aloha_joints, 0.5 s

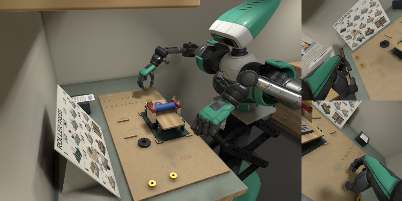R joints 139 104 -121 136 69 -67 32, 435 -329 888, 0 1 -100, 100 8 0, 38, tips 15 21 125, 23 73 126, 6 73 125, -10 40 66, -22 39 59. L joints 146 91 -111 131 79 -78 41, 457 311 985, 1 0 -100, -100 0 -1, 12, tips 17 -28 107, 17 -66 108, 7 -43 74, -10 -40 66, -21 -39 59. Torso joints 163. Base. Camera 831 767 1415, -32 -82 -47, -93 36 1
[2.544, 1.591, -1.938, 2.285, 1.383, -1.362, 0.719, 0.13, 0.017, -0.028, 0.107, 0.017, -0.066, 0.108, 0.007, -0.043, 0.074, -0.010, -0.040, 0.066, -0.021, -0.039, 0.059, 2.431, 1.814, -2.104, 2.370, 1.212, -1.166, 0.552, 0.39, 0.015, 0.021, 0.125, 0.023, 0.073, 0.126, 0.006, 0.073, 0.125, -0.010, 0.040, 0.066, -0.022, 0.039, 0.059, 0.163, 0.000, 0.000, 0.000]

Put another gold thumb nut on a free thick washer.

[2.546, 1.592, -1.936, 2.285, 1.384, -1.364, 0.718, 0.13, 0.017, -0.028, 0.107, 0.017, -0.066, 0.108, 0.007, -0.043, 0.074, -0.010, -0.040, 0.065, -0.020, -0.039, 0.059, 2.389, 2.075, -2.044, 2.177, 1.449, -1.131, -0.109, 0.39, 0.015, 0.021, 0.125, 0.023, 0.073, 0.126, 0.006, 0.074, 0.125, -0.010, 0.040, 0.065, -0.021, 0.039, 0.059, 0.162, 0.000, 0.000, 0.000]
